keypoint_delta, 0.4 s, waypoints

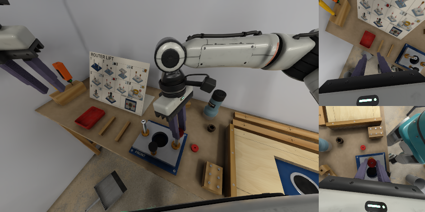R 71 341 195, 20 97 -16, -63 0 -78, 33. L -349 212 279, -4 98 20, 98 0 19, 40. Base. Head -6 47. Camera 513, 0 73 68, 100 0 0

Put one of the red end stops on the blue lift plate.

R500504499480500476521501527 L500500500 B500500500
